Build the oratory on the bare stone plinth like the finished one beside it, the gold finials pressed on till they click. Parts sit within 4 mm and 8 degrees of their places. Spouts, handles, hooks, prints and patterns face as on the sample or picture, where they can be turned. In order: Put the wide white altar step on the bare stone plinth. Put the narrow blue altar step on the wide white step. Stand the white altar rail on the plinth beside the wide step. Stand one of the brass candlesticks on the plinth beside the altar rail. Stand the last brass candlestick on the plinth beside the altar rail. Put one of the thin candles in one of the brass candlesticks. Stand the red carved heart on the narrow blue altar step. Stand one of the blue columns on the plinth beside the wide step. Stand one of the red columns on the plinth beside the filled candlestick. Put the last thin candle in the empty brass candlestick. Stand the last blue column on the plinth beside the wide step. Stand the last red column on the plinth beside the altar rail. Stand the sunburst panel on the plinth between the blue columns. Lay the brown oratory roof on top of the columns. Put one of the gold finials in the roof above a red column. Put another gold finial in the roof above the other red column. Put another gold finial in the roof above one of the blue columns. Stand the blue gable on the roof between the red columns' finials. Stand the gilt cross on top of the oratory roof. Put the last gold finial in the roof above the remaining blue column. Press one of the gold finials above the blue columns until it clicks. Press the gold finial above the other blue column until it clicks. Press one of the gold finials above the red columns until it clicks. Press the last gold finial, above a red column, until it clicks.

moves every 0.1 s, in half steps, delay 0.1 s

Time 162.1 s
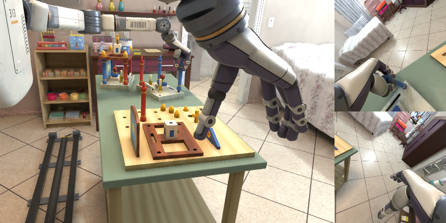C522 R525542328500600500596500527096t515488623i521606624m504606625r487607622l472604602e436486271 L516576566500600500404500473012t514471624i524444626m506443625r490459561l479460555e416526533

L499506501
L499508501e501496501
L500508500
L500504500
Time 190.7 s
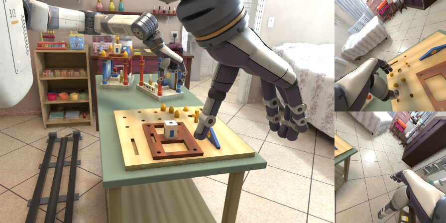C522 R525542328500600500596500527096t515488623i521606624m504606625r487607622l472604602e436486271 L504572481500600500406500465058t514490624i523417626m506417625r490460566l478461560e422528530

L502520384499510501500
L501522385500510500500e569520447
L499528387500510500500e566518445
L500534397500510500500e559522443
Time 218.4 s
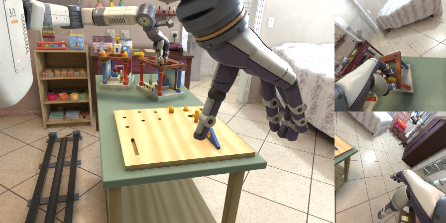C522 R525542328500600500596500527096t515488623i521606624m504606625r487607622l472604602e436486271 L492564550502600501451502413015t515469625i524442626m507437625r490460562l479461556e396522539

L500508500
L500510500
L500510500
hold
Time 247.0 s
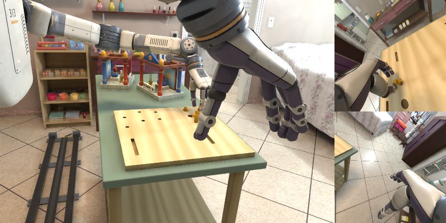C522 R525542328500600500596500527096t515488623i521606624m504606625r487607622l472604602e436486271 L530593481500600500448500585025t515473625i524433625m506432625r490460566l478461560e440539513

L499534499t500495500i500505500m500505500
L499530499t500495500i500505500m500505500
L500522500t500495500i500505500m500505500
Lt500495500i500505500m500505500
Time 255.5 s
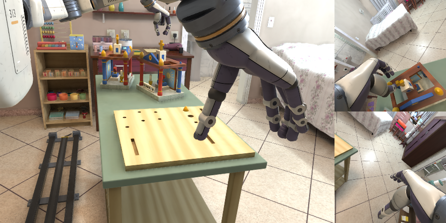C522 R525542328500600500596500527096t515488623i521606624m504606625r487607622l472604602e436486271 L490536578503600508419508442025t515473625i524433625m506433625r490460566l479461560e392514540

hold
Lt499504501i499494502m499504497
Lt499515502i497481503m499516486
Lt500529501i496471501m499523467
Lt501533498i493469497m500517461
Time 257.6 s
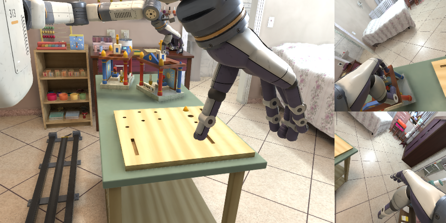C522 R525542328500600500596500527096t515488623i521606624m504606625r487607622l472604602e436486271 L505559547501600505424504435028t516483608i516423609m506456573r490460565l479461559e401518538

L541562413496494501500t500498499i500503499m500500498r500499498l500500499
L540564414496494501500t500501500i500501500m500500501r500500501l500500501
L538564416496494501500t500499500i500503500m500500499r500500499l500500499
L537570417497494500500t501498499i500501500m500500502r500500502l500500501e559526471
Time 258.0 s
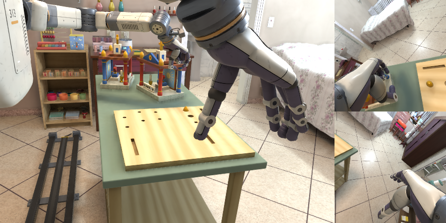C522 R525542328500600500596500527096t515488623i521606624m504606625r487607622l472604602e436486271 L513571529501600502427502432024t516480607i517427607m506456573r490460565l479461559e412524535

L537574423497494500500t500498499i500502499m500500501r500500501e556528468
L532584433497494500500t500498500i500500501e552532467
L526590444i500500501
L516588462499498501500
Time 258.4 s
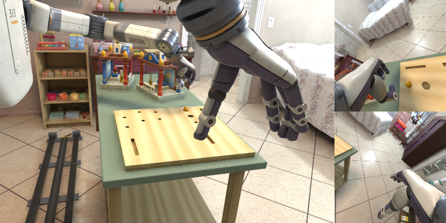C522 R525542328500600500596500527096t515488623i521606624m504606625r487607622l472604602e436486271 L520589513500600500430500429021t516478606i517428608m506456574r490460566l478461559e425532527

L509578480
L503562494
L500546497
L500524500
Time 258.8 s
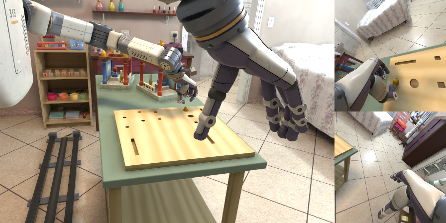C522 R525542328500600500596500527096t515488623i521606624m504606625r487607622l472604602e436486271 L522603511500600500430500429020t516478607i517428608m506456574r490460566l478461559e428538524

hold
hold
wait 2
L499508501
L497516500
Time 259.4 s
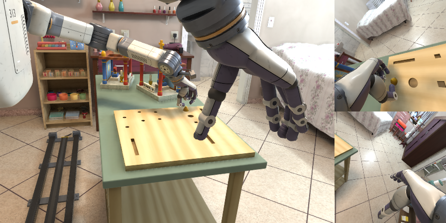C522 R525542328500600500596500527096t515488623i521606624m504606625r487607622l472604602e436486271 L522604511500600500430500429020t516478607i517428608m506456574r490460566l478461559e428539523

L497526500
L500526500
L500522500
L500514500
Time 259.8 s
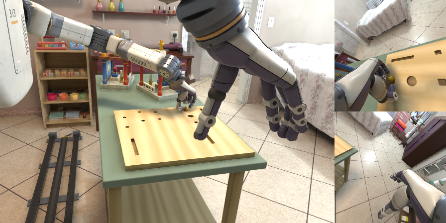C522 R525542328500600500596500527096t515488623i521606624m504606625r487607622l472604602e436486271 L521609511500600500430500429020t516478607i517428608m506456574r490460566l478461559e428541523

L500508500501498499500
hold
hold
hold
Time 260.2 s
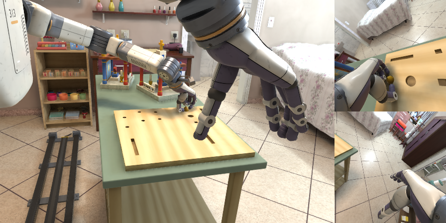C522 R525542328500600500596500527096t515488623i521606624m504606625r487607622l472604602e436486271 L521610511500600501431501428020t516478607i517429608m506456574r490460566l478461559e428542522

Lt501495500i501505500
hold
Li501505500
Li500505500
Lt500499500i500505500
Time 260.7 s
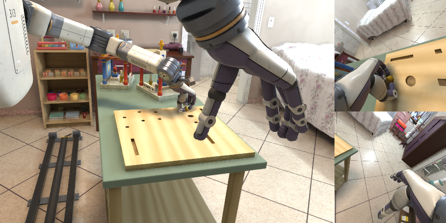C522 R525542328500600500596500527096t515488623i521606624m504606625r487607622l472604602e436486271 L521610511500600500431501428013t517473607i518434608m506456574r490460566l478461559e428542522

Lt500498500i500505500
Lt500497500i500505500
Lt500499500i500501500
Lt500499499i500502499m500500499r500500499
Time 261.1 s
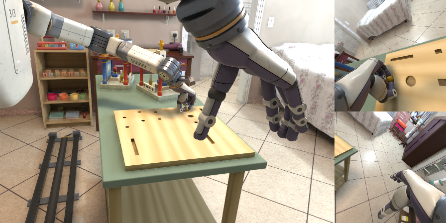C522 R525542328500600500596500527096t515488623i521606624m504606625r487607622l472604602e436486271 L521610511500600500431501428009t517472607i518438608m506456574r490460566l478461559e428542522

Lt501497498i501503498m500500497r500500497l501500498
hold
Lt500495498i501506498m500500497r500500497l501500497
Lm500500497r500500497
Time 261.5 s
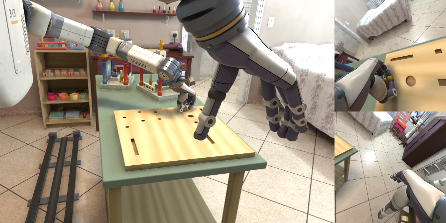C522 R525542328500600500596500527096t515488623i521606624m504606625r487607622l472604602e436486271 L521610511500600500431501428008t518471607i518438608m506456571r490460563l479461557e428542522

Li501507497m500500497l501500498
Lm500500497r500500497l501499498
hold
L500498500t500496498i501506497m500500497r500499497l500500498
L500494500t500497498m500500497l500500498
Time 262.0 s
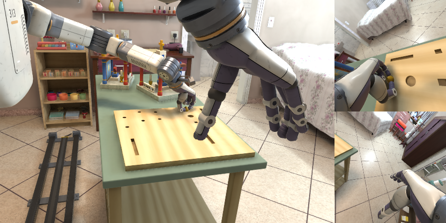C522 R525542328500600500596500527096t515488623i521606624m504606625r487607622l472604602e436486271 L521610511500600500431501428008t518471607i518438608m506456567r490460560l479460554e428542522

L500488500i501505498
L500486500m500499499r499499499l500499499e501486504
L500490500r499498499
Ll500499500
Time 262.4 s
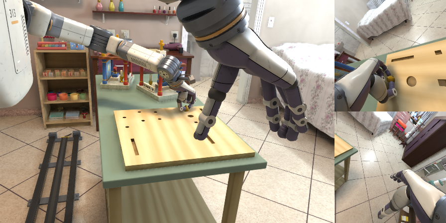C522 R525542328500600500596500527096t515488623i521606624m504606625r487607622l472604602e436486271 L521608511500600500431501428009t518470607i518438608m506456564r490459558l479460552e428540523

Lt499498498m500500501r500499500
Lr500500501
Ll500500501
L500492500
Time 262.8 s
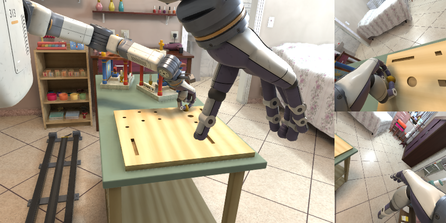C522 R525542328500600500596500527096t515488623i521606624m504606625r487607622l472604602e436486271 L521607511500600500431501428009t518470607i518438608m506456565r490458558l478459552e428540523

L500480503
L498460513
L497444528
L495430552
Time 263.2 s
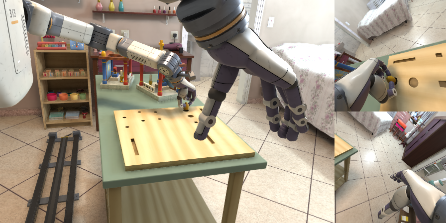C522 R525542328500600500596500527096t515488623i521606624m504606625r487607622l472604602e436486271 L521602512500600500431501428009t518470607i518438608m506456565r490458558l478459553e426537525

L493422571
L490422582
L490422588e468462525
L490426588e471458522
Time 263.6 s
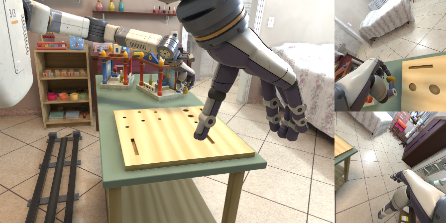C522 R525542328500600500596500527096t515488623i521606624m504606625r487607622l472604602e436486271 L519587526500600500431501428009t518470607i518438608m506456565r490458558l478459553e420530530

L491426589
L491426589
L490426590
L490428590
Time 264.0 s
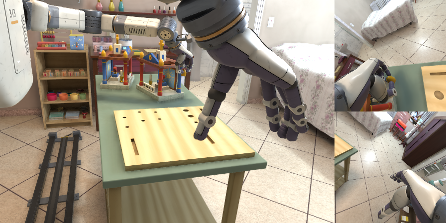C522 R525542328500600500596500527096t515488623i521606624m504606625r487607622l472604602e436486271 L518572544500600500431500428009t518470607i518438608m506456565r490458558l478459553e416523533

L488432592
L490448588
L493474579
L495504558
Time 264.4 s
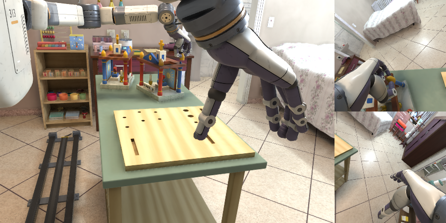C522 R525542328500600500596500527096t515488623i521606624m504606625r487607622l472604602e436486271 L515560562500600500431500428009t518470607i518438608m506456565r490458558l478459553e416520534

L498524530
L498528507
L500518500
hold
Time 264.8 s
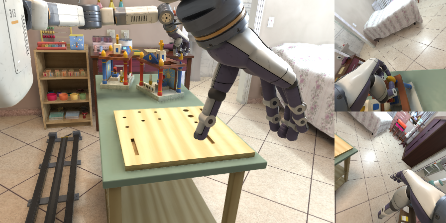C522 R525542329500600500596500527096t515488623i521606624m504606625r487607622l472604602e436486271 L515564567500600500431500428009t518470607i518438608m506456565r490458558l478459553e416521533

hold
hold
L501502499500500497500
L503504497501500496500
L501504499501500496500
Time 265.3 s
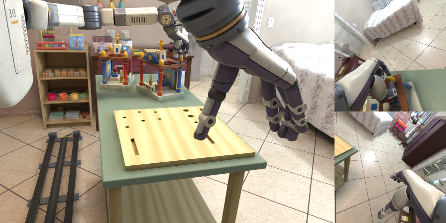C522 R525542328500600500596500527096t515488623i521606624m504606625r487607622l472604602e436486271 L515565567501600500431501428009t518470607i518438608m506456565r490458558l478459553e415522534

L501506499
L500506500
L500508500
L500508500e497498500
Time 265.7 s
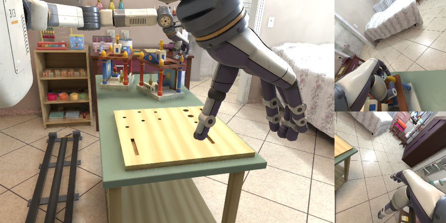C522 R525542328500600500596500527096t515488623i521606624m504606625r487607622l472604602e436486271 L515566567503600501431503428009t518470607i518438608m506456565r490458558l478459553e415522534

L499510501e499494501
L500510500e497500500
L499510501e500506500
L500506500e500502500
